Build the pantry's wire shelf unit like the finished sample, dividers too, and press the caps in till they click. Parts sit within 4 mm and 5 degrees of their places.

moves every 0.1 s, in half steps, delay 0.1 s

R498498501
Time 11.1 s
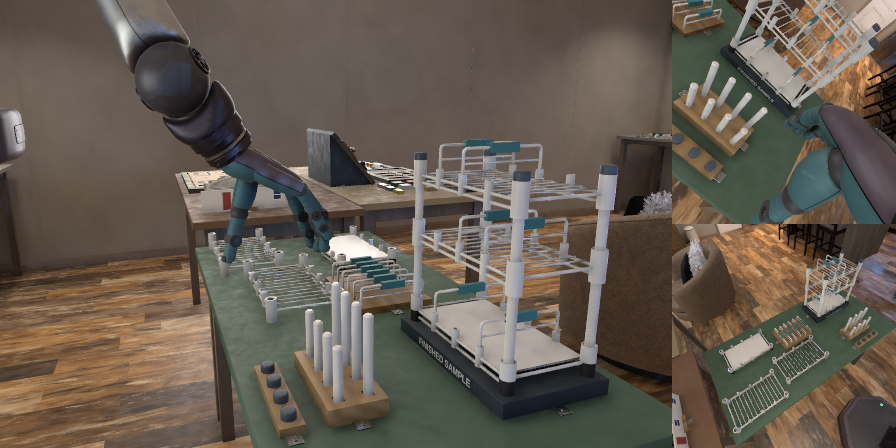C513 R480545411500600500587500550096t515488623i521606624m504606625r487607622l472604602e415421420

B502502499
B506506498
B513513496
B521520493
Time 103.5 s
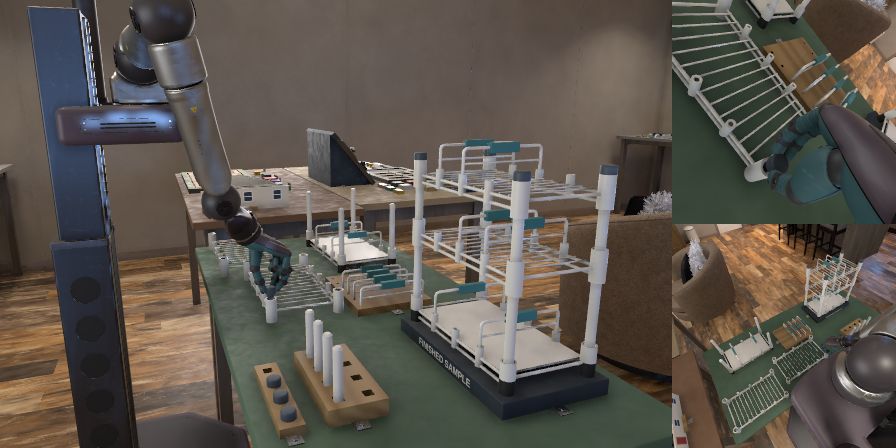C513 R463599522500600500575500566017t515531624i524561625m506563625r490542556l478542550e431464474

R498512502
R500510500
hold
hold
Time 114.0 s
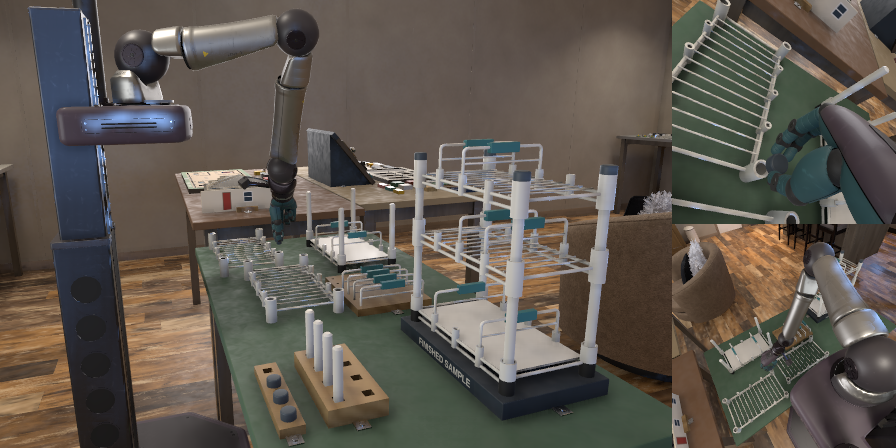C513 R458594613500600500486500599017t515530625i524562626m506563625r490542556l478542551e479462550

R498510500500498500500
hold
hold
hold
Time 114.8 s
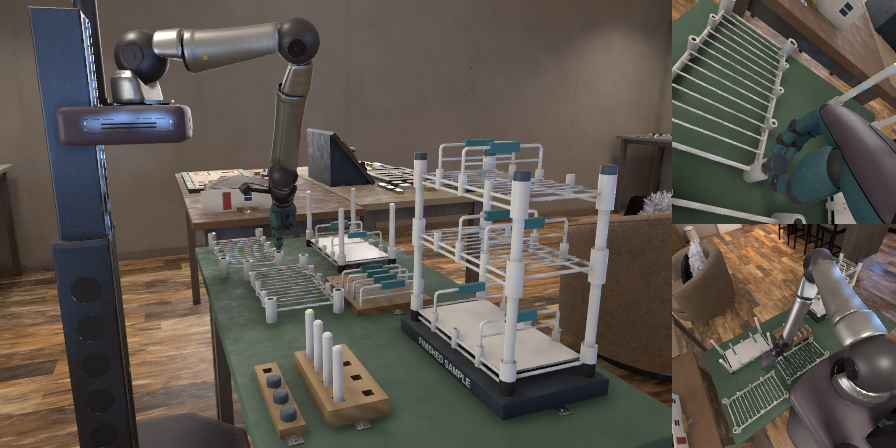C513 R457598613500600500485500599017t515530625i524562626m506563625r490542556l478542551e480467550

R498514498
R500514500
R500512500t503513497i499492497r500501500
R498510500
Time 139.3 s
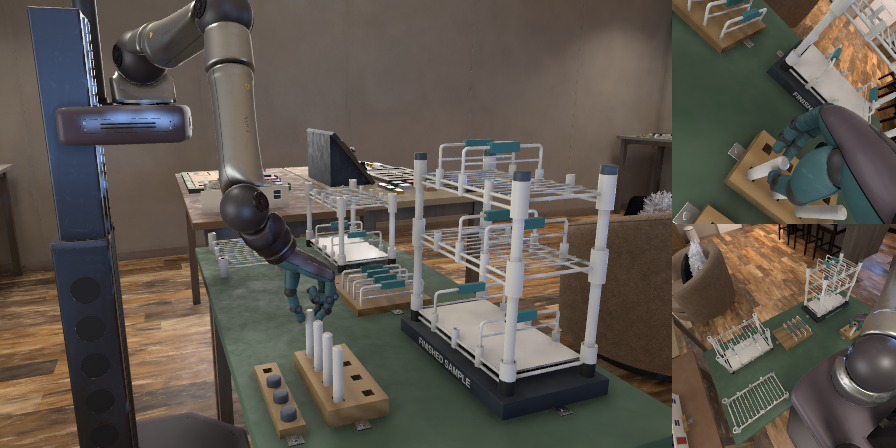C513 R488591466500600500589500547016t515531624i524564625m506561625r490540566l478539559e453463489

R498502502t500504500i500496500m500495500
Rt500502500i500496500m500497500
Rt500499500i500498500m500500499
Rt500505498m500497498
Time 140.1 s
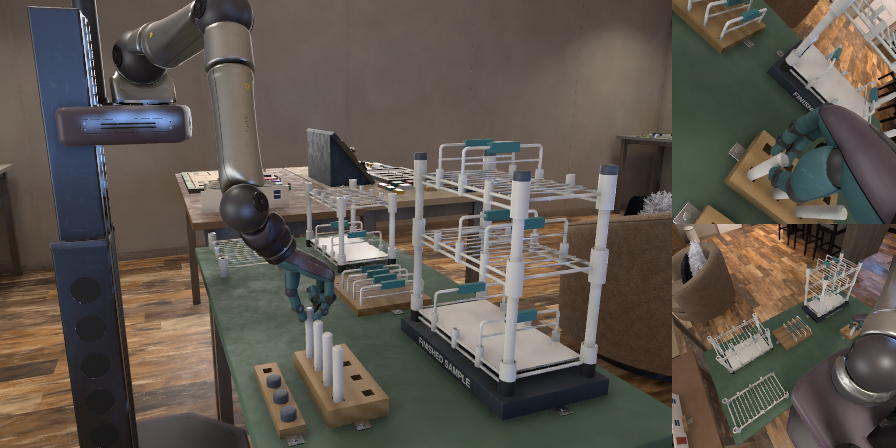C513 R488590466500600500589500546008t516535624i524560625m506555625r490540564l479539558e453462490

R517410550500494500500i499494498r500500497l500500498
R527416583500490500500t500509497i499493498m500496498r500500497l500500498e515410552
R536432615500488500500t500510497r500500497l500500498e520418560
R542446631500486500500l500501498e521428565
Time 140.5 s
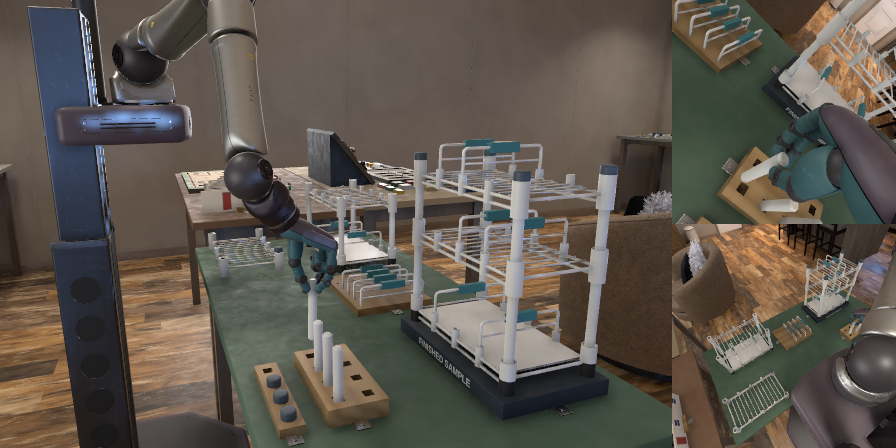C513 R490578472500600500587500549007t515535624i524560625m506555625r490540561l479540555e454449495

R544456637500486500500r500501497l500501498e523440567
R545460640500484500500l500501498e523446569
R545462640500484500500e521452571
R545462642500482500500r499501499l500501499e518454572
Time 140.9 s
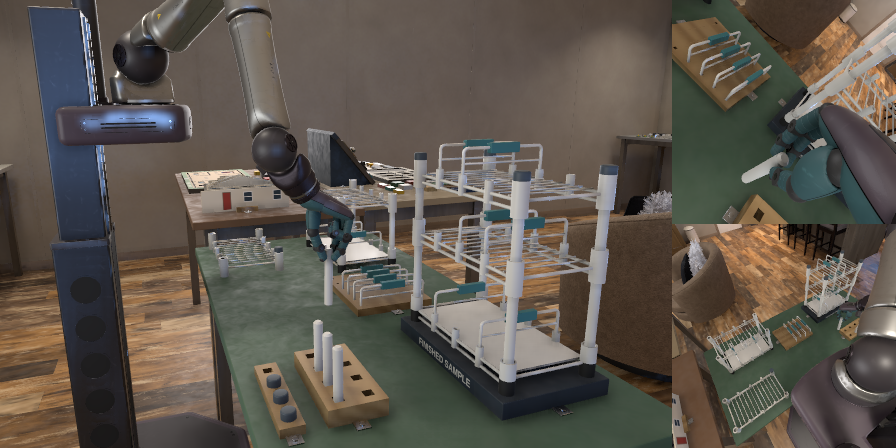C513 R497570493500600500583500555007t515535624i524560626m506555625r490541557l478541552e458438505

R543462641500482500500
R543462641500482500500
R543462641502482500500r500502499
R543462641502482500500
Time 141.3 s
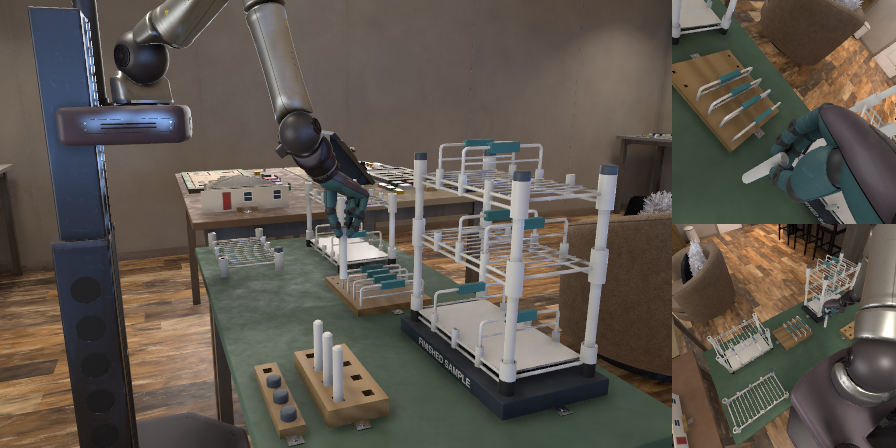C513 R505564515500600500577500563007t515535624i524560626m506555625r490542556l478542551e460431517

R539462641502482500500
R537462643500480500500
R533464642500480500500e506474573
R533462644500480498500e502476573
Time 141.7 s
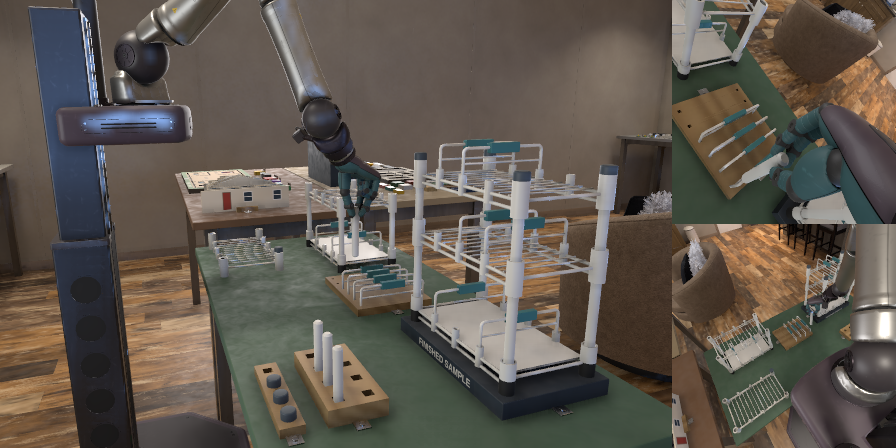C513 R512559537500600500571500571007t515535624i524560626m506555625r490543556l478542551e462427529

R529462644500480498500e500478572
R525462643500480498500i498493497e500480578
R521462645500480500500e497482580
R518462647500480500500e495486580
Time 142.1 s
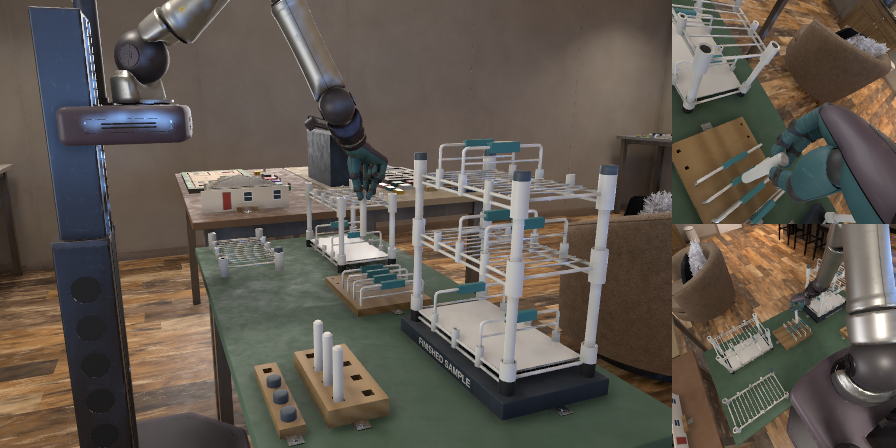C513 R517553560500600500562500578007t515535624i524559625m506554625r490543556l478542551e463423541

R516462647500480500500
R512462646500480500500
R508462646500480500500
R504460647500480500500
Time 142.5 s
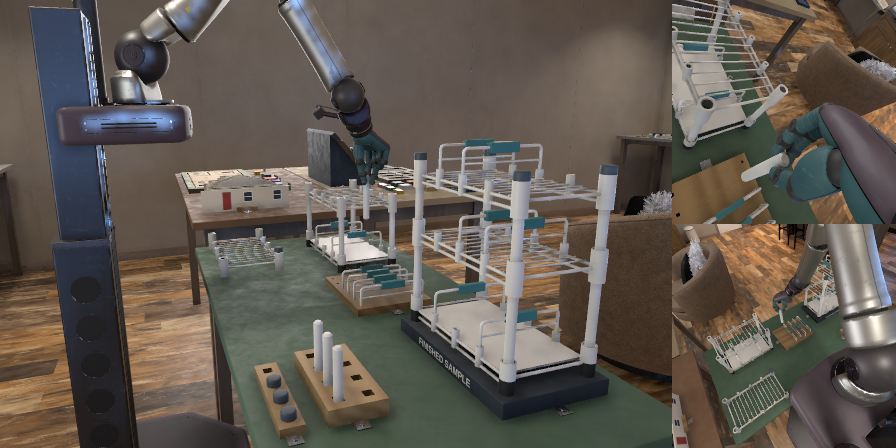C513 R520547583500600500553500585007t515535624i523560625m506554625r490543556l478542551e462421554

R502460647500480498500
R498462647500480498500e483500579
R495462644502480498500e484504577
R492462646502480500500e482508576
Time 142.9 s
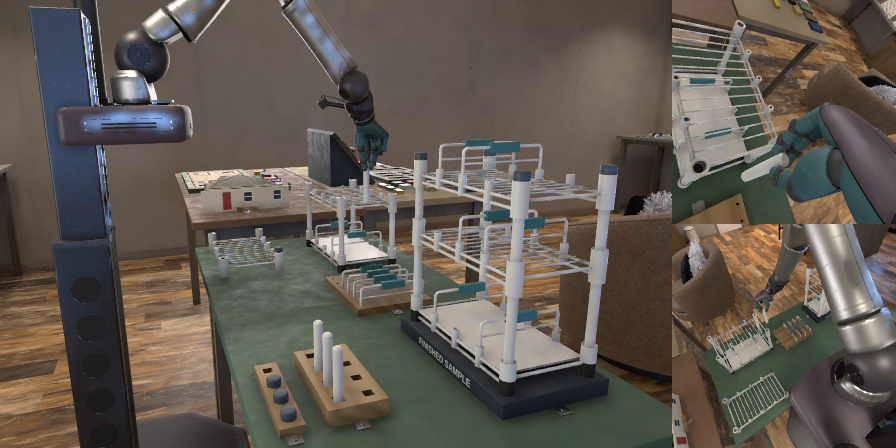C513 R521541606500600500544500590007t515535624i523560625m506554625r490543556l478542551e459420568

R488462646502480500500e479510580
R486462645500482500500e477514580
R484462645500482500500i499492498m501497499e475516580
R482464645500482500500e476522578
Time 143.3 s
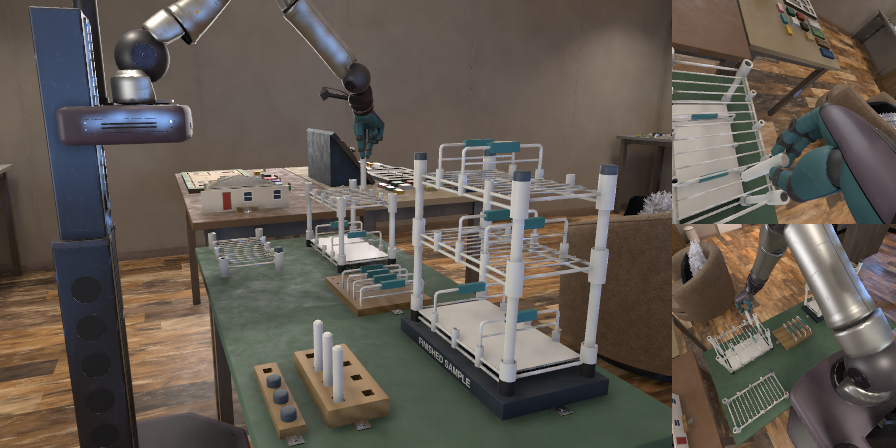C513 R520536630500600500534500594007t515535624i523560625m506554625r490543556l478542551e456421580

R483464643500482500500e476528578
R483464643500484498500e476532576
R483464643500484498500e478540576
R482466645502484498500e480548574
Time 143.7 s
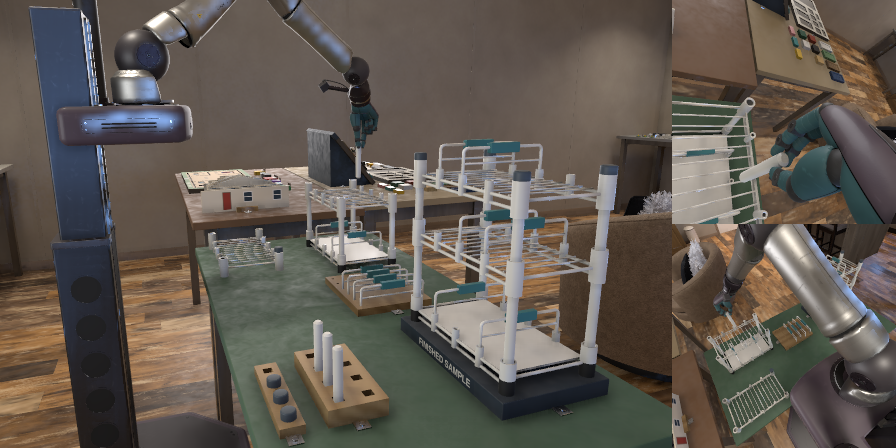C513 R518530653500600500524500597007t515535624i524559625m507555626r490543556l478542551e452425593

R482474645502484500500e486562575
R481486643502486500500e490574571
R483510625500488500500e497586564
R485530603500490500500
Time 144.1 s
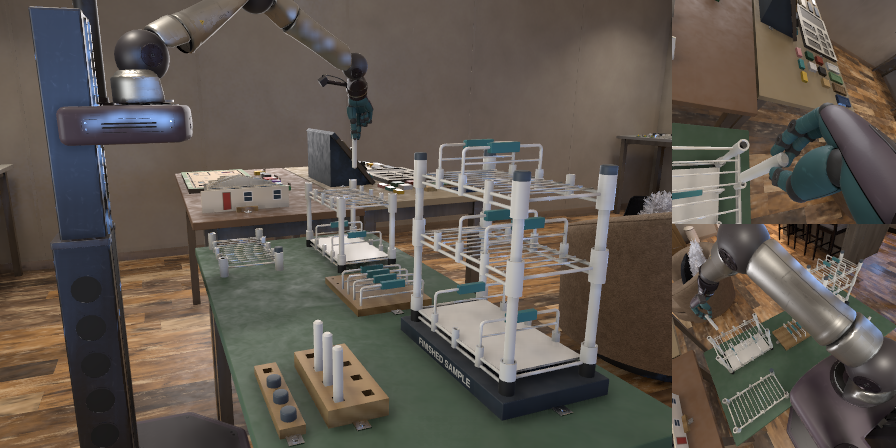C513 R515526676500600500516500599007t515535624i524559625m507555626r490543556l478542551e449433605

R491544567
R494544538502496498500
R497532514
R498516502502498498500
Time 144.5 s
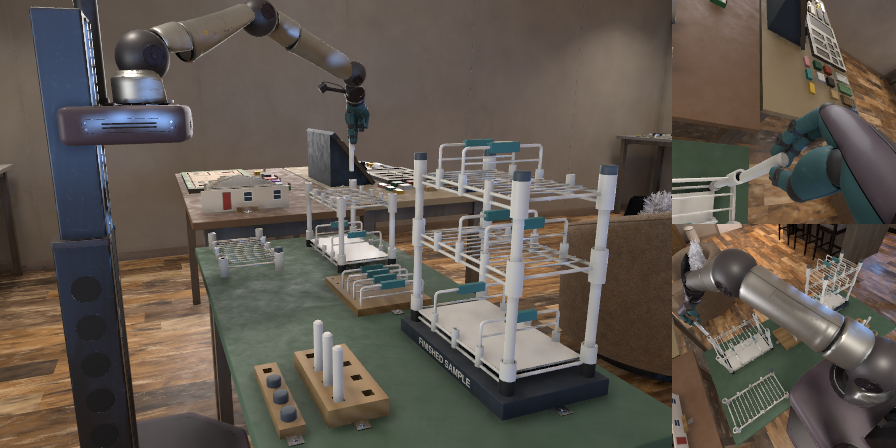C513 R514532690500600499511501599007t515535624i524559625m507555626r490543556l478542551e450446612

R498504498
hold
hold
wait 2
R499496494
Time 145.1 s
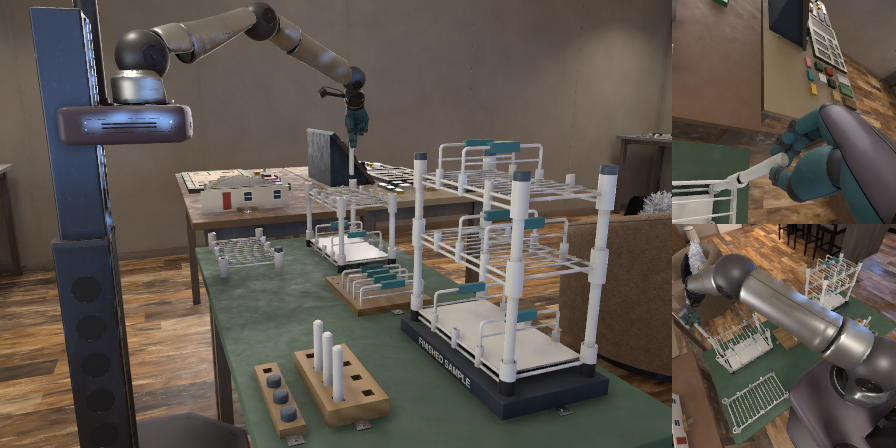C513 R513534691501600500511500599007t515535624i524559625m507555626r490543556l478542551e450447612

R499496492
hold
R499498494500500502500
hold
hold
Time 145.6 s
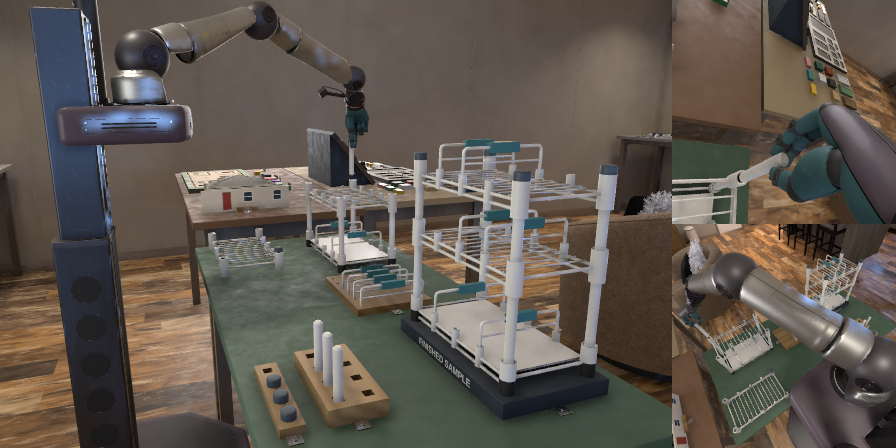C513 R513534690500600500511500599007t515535624i524559625m507555626r490543556l478542551e450447612

hold
R496504496502500496500
R496512496507500495500
R496518496
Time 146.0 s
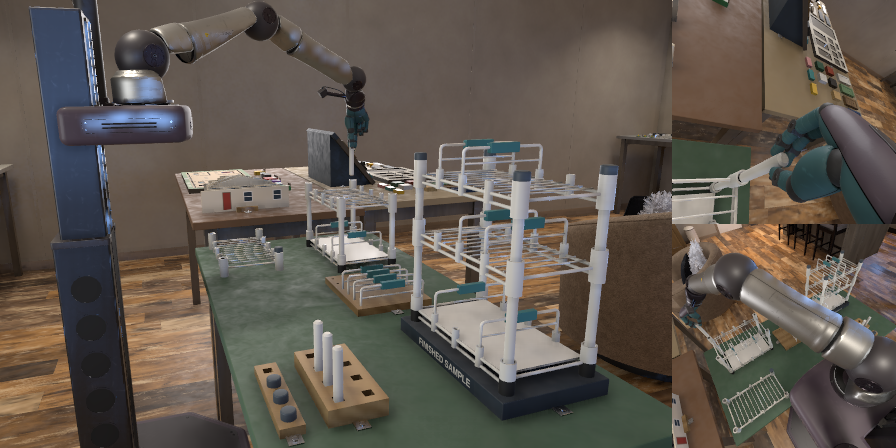C513 R513535690500600500511500599007t515535624i524559625m507555626r490543556l478542551e450447612

R499522494504500496500
R498526496
R498530496
R498530498
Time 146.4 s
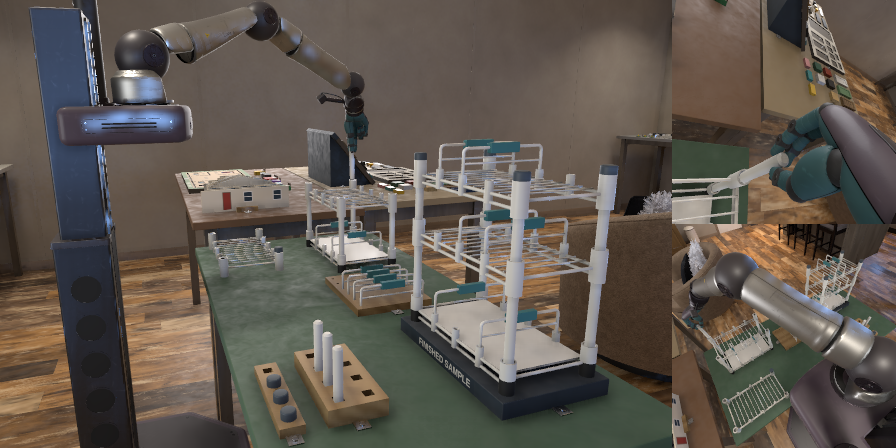C513 R513539690502600503511497599007t515535624i524559625m507555626r490543556l478542551e451447611

R498530498
R496524496t502510497i498492497
R498518496
hold
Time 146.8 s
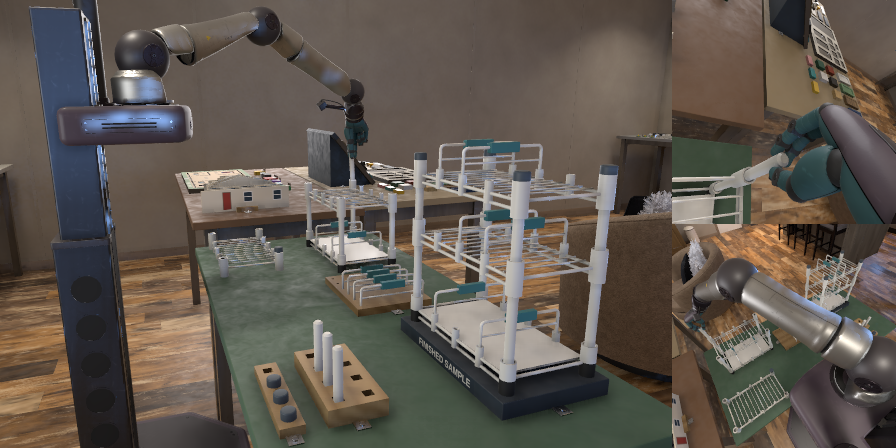C513 R513543690502600503511497599007t515535624i524559625m507555625r490543556l478542551e452450612

hold
hold
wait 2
Rt500505499i499496499m500499500
R496496498t499500500i500499500m500499500
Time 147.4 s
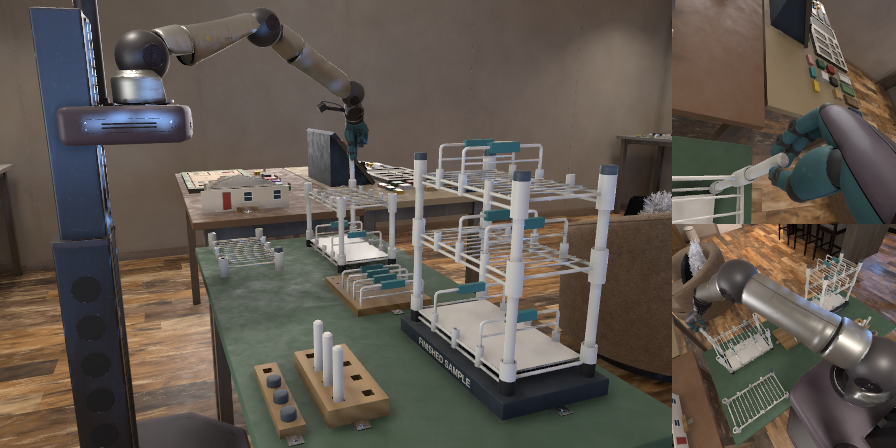C513 R513544690502600503511497599007t516535624i524559625m507555625r490543556l478542551e452451612

R498492498t500498500i500502500m500502500
R498488498t500496500i500504500m500505500
R498476498t500491500i500509500m500514500r500499502l500499501
R497462494t500493500m500513500r500496503l500500503
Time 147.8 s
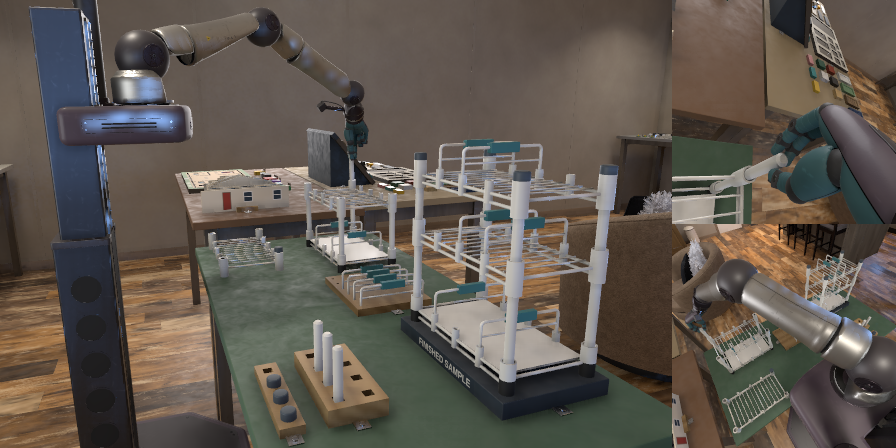C513 R513544690502600503511497599012t515532624i524562626m507557626r490543556l478542551e452451612

R495450471500502500500t500496500i500504500m500508500r500499505l500499504e496450481
R494446445500504500500m500501500r500499503
R492464407500508500500i500499500r500501505l501498504
R489488376500512500500
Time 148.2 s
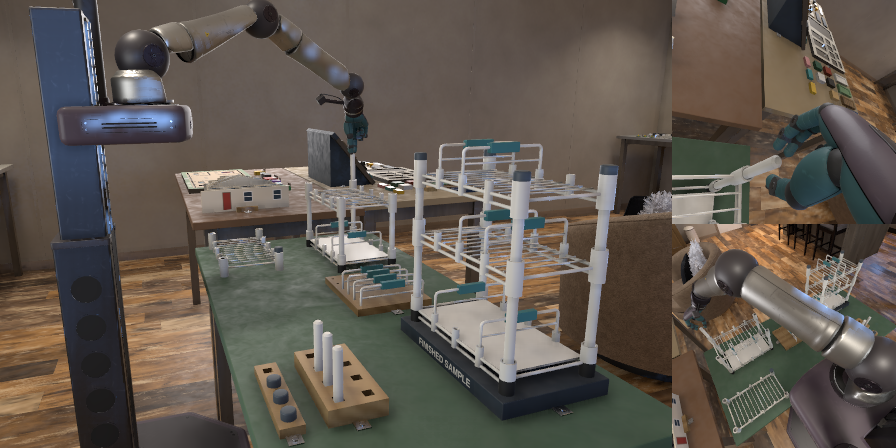C513 R513538687503600503511497599028t515526624i524569626m507569626r490541560l478541555e451444610

R485510358500514500500r500501503l501499503
R484520349500516502500r500500502e521432414
R482524345498516502500e526442406
R484526345498516502500r500499501l500500501e529452402
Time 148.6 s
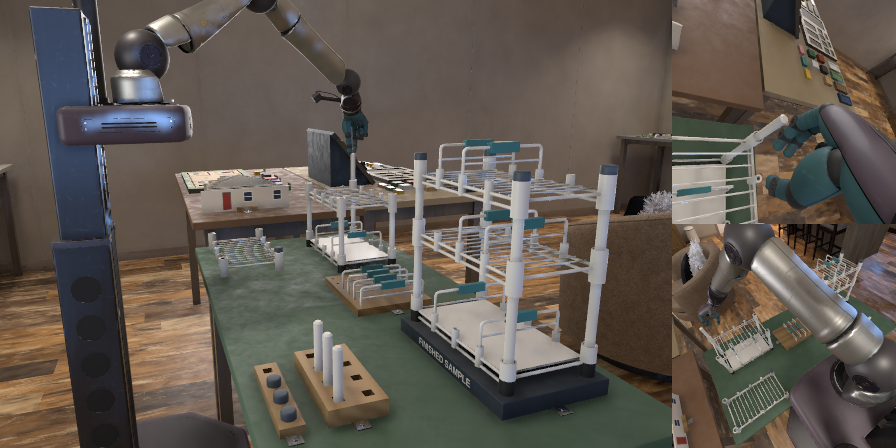C513 R511537667503600503518497598028t515525624i524568626m507568626r490541565l479539559e452430599

R482526345498516500500r500499501
R484526347500516500500
R482526347500518502500
R484526345500518502500
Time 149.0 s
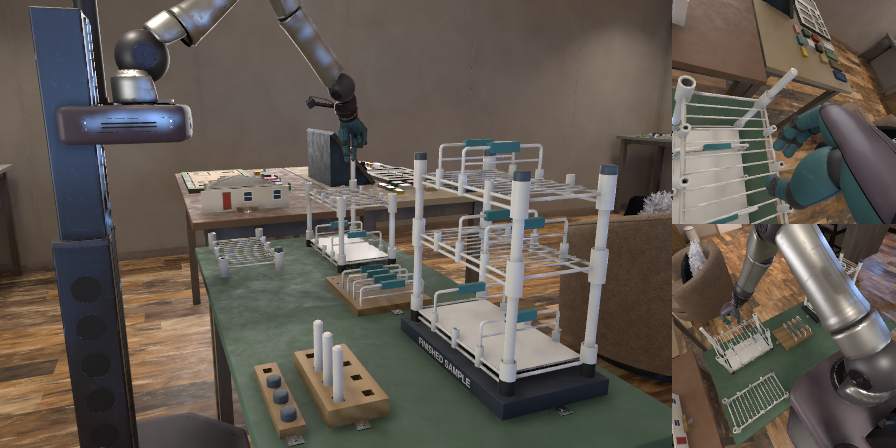C513 R509542643503600502527497596027t515525624i524568626m507568626r490540566l478539560e457423582

R484524345500520502500e520486386
R484526345498520500500e519492383
R484526347500520500500e512496385
R484526347498520500500e508498392
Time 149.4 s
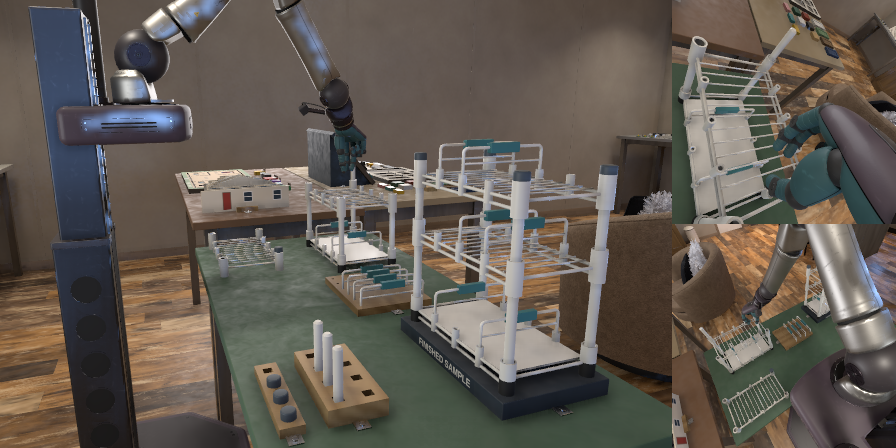C513 R507546619502600502537497593027t515525624i524568626m507568626r490540566l478539560e460420564

R484526347500520502500e503500400
R484526347500520502500e498502407
R482526347500520502500e495504413
R482526347500520500500
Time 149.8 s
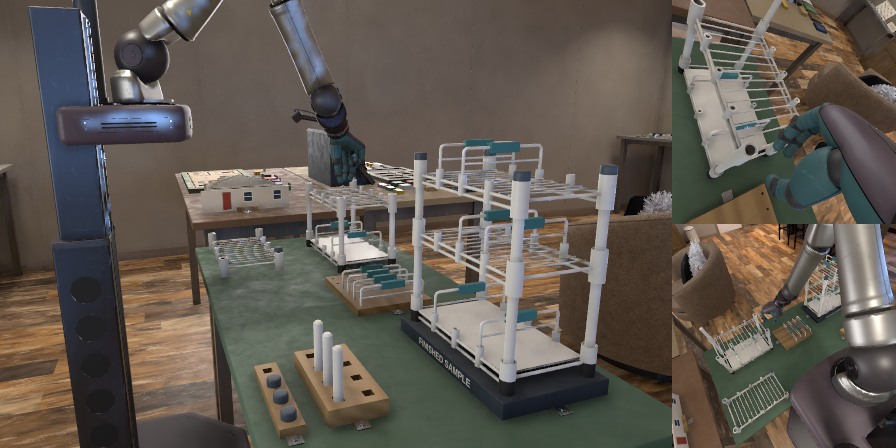C513 R505550595502600501547498588027t515525624i524568626m507568626r490540566l478539560e461420547

R484526349498522500500
R484526349500522502500
R484526349500522502500
R484526347500522502500
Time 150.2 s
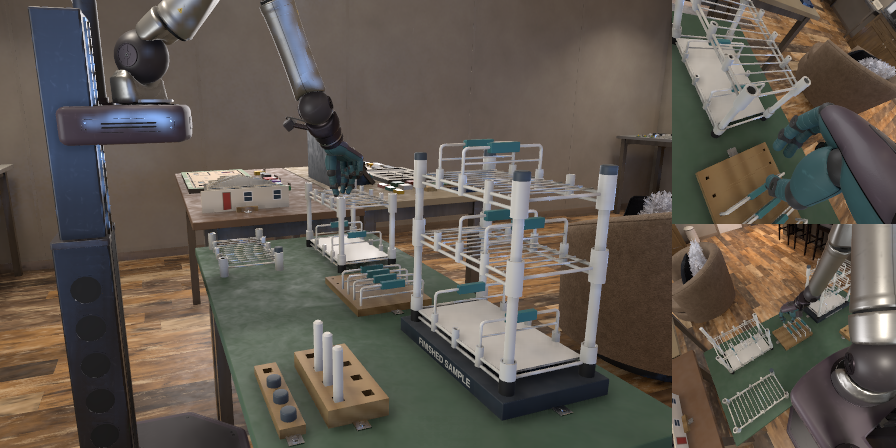C513 R503554571502600501557498582027t515525624i524568626m507568626r490540566l478539560e460421535

R482526347500520500500
R484526347498520500500e487522430
R484526349498520500500
R484526349498522502500
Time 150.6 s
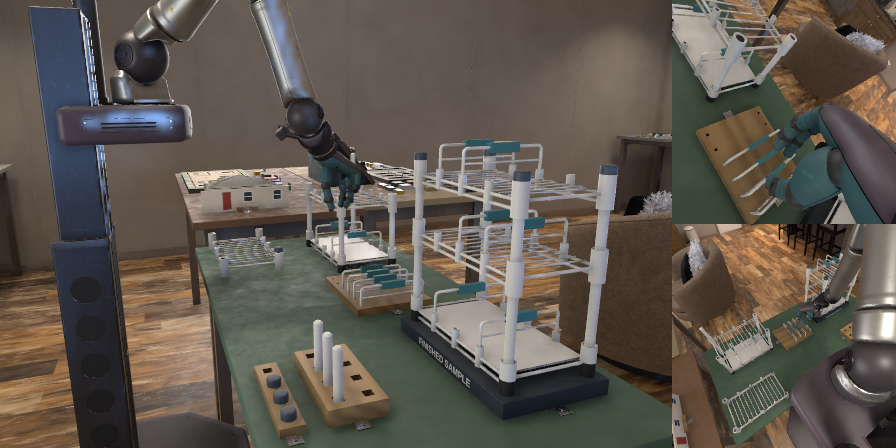C513 R501558547502600501566498575027t515525624i524568626m507568626r490540566l478539560e458423524

R484526349500522502500
R484526349500520500500
R484526349500520500500
R484526349500520500500e487540438
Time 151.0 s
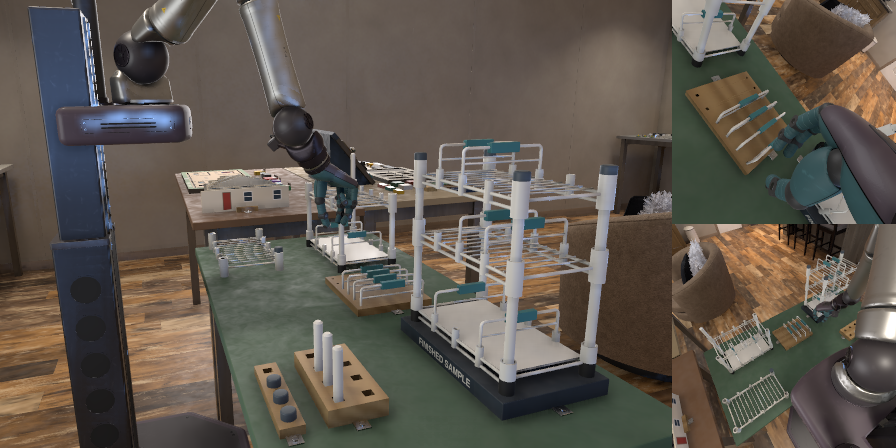C513 R499563523501600500575499566027t515525624i524568626m507568626r490540566l478539560e456428514

R484526349500518500500e486542440
R484526349500518502500e486546440
R484526349498518500500
R484526349498518500500
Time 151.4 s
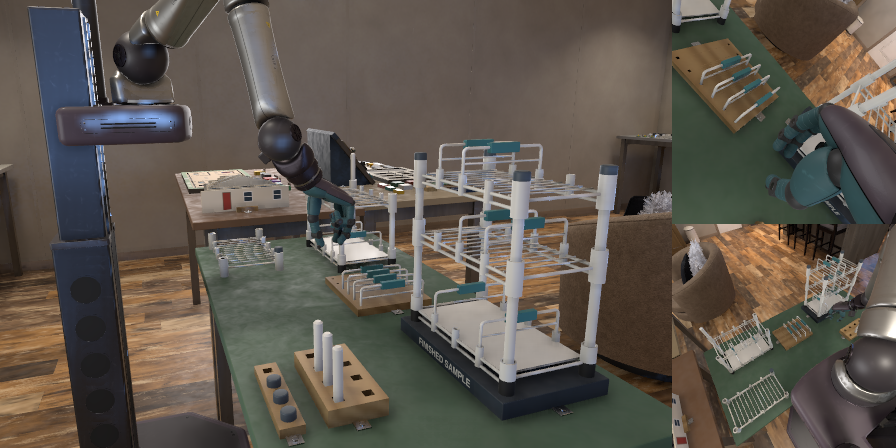C513 R497567499501600501581499558027t515525624i524568626m507568626r490540566l478539560e455434505

R482528349498518500500
R484530351500516500500
R483540355500516500500
R484552366500514500500e480592444
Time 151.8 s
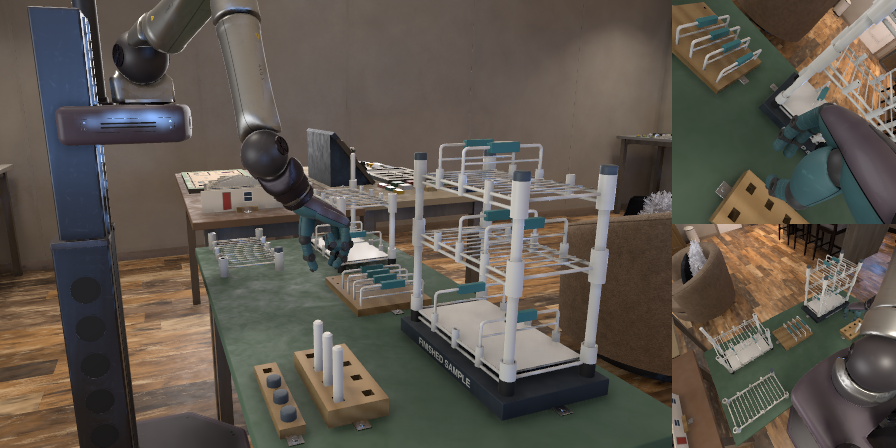C513 R494572475501600500586499550027t515525624i524568626m507568626r490540566l478539560e453444496

R485570392500512500500e481600450
R490580423498510500500e484600458
R495576457e491588471
R496564479498504500500e494566483
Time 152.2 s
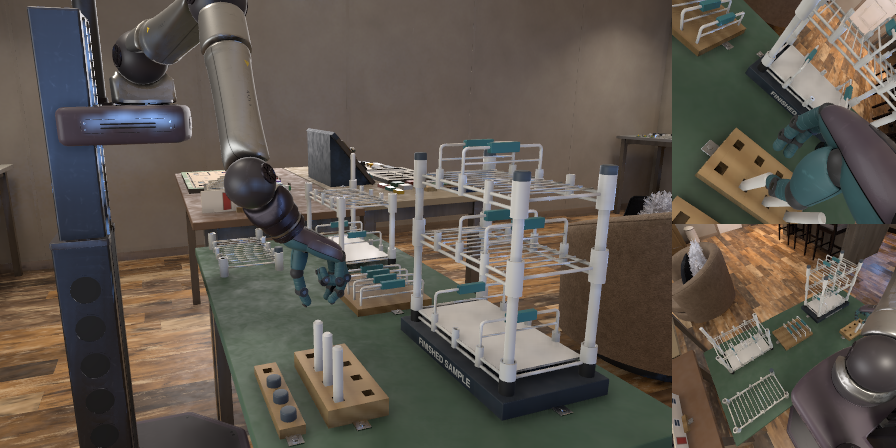C513 R492582456500600501590499544027t515525624i524568626m507568626r490540566l478539560e450459488

R499540494
R498520500
hold
hold
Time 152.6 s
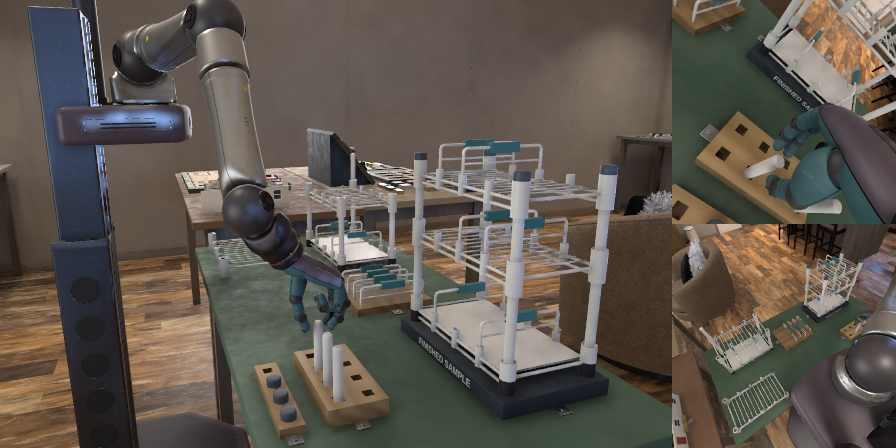C513 R492590453500600500590500543027t515525624i524568626m507568626r490540566l478539560e449467486

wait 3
R498498504
R499498506
hold
hold
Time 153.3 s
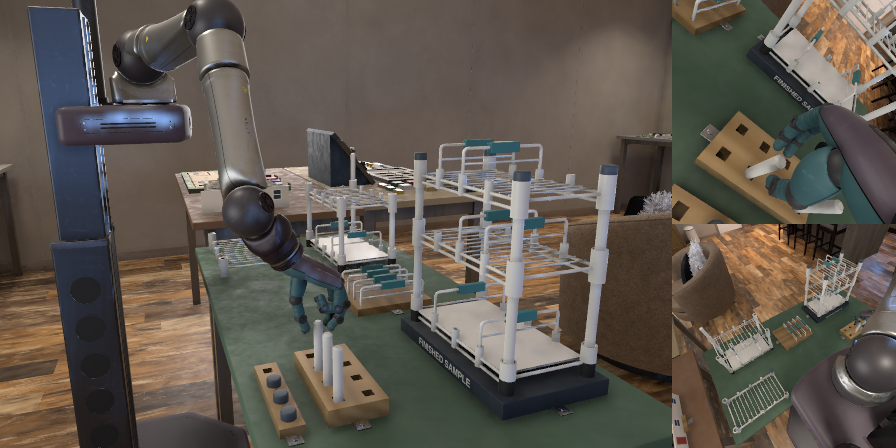C513 R492590454500600500590500543027t515525624i524568626m507568626r490540566l478539560e449467486

hold
R496502502t500504500i500495500m500496500
R496504504t500505500i500494500m500494500
R496506504t500505500i500494500m500494500
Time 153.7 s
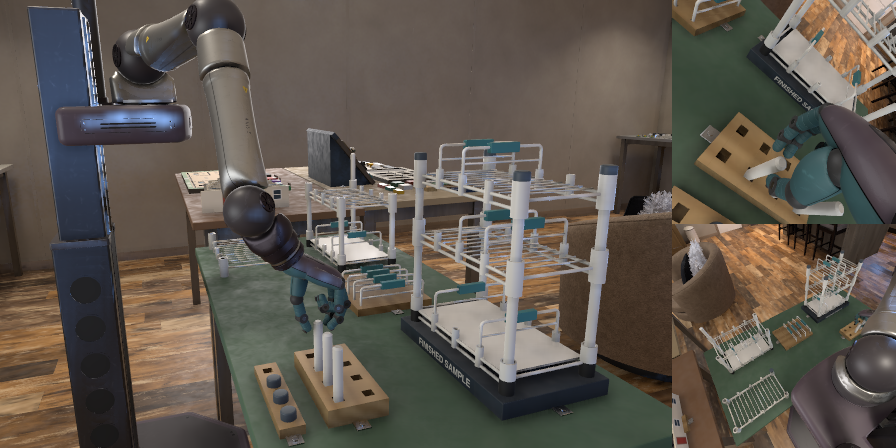C513 R492590454500600500590500543023t515527624i524565626m507566626r490540566l478539560e450467486

R496504502t500505500i500494500m500494500
R498504502t500504500i500494500m500494500
R498502500t500504500i500493500m500494500
R498502502t499500500i500493500m499499500
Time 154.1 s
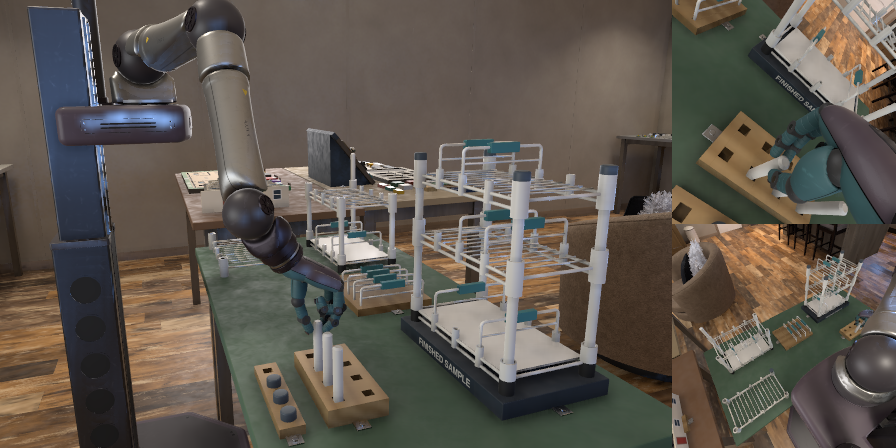C513 R492591454500600500590500543011t515532625i524558626m507559626r490540566l478539560e449468486

R498502502t500502499i499498499m499498499
Rt500508498i499497498m500496498r500500499l501500499
R498498500t501511497m500495498r500500497l501500497
R498484500i499497498
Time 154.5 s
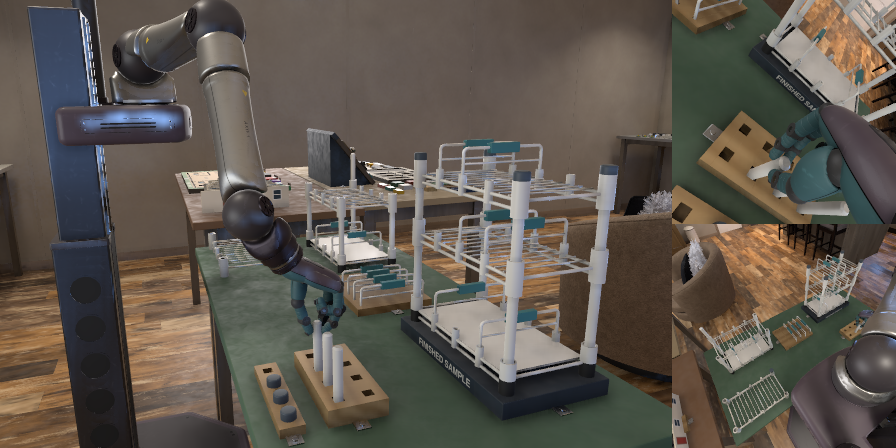C513 R492592454500600500590500543009t515533625i524555626m506557626r490540565l479539559e449468486

R498466502i499496499r500500497l501500497
R499440510500498500500m500495498r500500497
R497422526500494500500r500500497l500500498
R493418562500488500500i499495498m500494497r500500497l500500498e505406527
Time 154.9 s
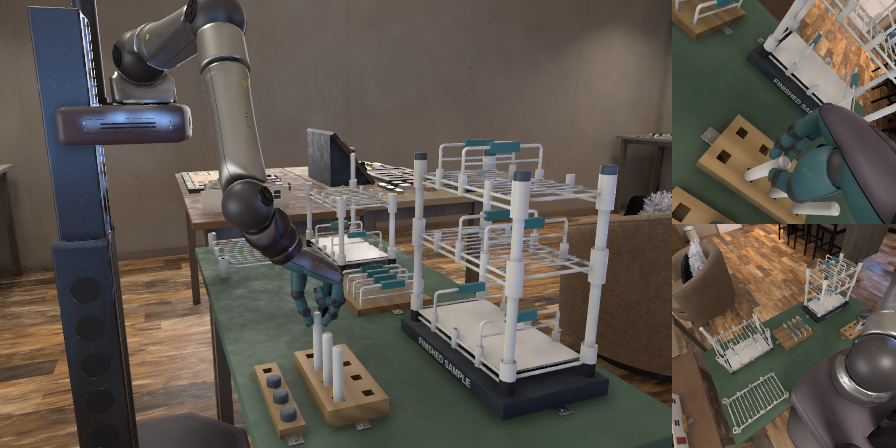C513 R492587455500600500590500543008t515533624i524555626m506558626r490540561l479539556e450465486

R492430598500484500500t501510497r500500497l500500498
R488444629500480500500l500501498
R489456644500476500500r500501498l500501498
R486462647500474500500t501512496i498495498m499494497e511426549
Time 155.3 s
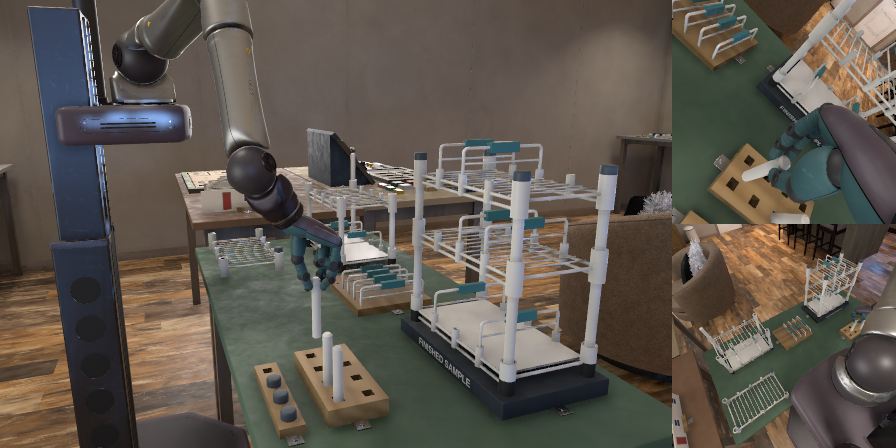C513 R491576469500600500586500551008t515533624i524555625m507557626r490540558l479540553e451450491

R486464647502474500500m499493497l500501499e509434547
R486464649502472500500r499501499l500501499e509438549
R486464649502470500500e509442551
R486464649500470502500e510446555
